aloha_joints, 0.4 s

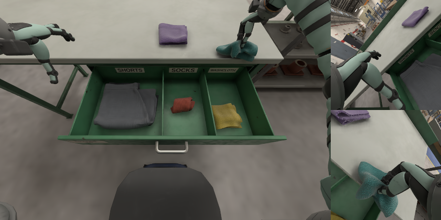R joints 89 59 -41 67 103 -108 58, 692 -309 250, -28 0 -96, 96 0 -28, 8, tips 10 19 105, 18 38 104, 3 40 107. L joints 61 79 -4 135 114 -125 103, 491 266 336, 9 0 -100, -100 -2 -9, 81, tips 13 31 89, 18 -110 90, 3 -110 91. Torso joints 97. Base. Head 0 45. Camera 246 0 550, 42 0 -91, 0 -100 0
[1.057, 1.380, -0.063, 2.356, 1.997, -2.179, 1.797, 1.00, 0.013, 0.031, 0.089, 0.018, -0.110, 0.090, 0.003, -0.110, 0.091, 1.545, 1.029, -0.723, 1.177, 1.790, -1.886, 1.008, 0.10, 0.010, 0.019, 0.105, 0.018, 0.038, 0.104, 0.003, 0.040, 0.107, 0.097, 0.000, 0.000, 0.000, -0.001, 0.785]

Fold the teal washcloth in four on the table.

[1.058, 1.379, -0.064, 2.354, 1.996, -2.179, 1.796, 1.00, 0.012, 0.032, 0.089, 0.018, -0.110, 0.090, 0.004, -0.110, 0.091, 1.407, 1.088, -0.671, 1.368, 1.592, -1.653, 0.992, 0.00, 0.018, 0.064, 0.083, 0.014, 0.014, 0.088, 0.005, 0.025, 0.097, 0.097, 0.000, 0.000, 0.000, -0.001, 0.785]
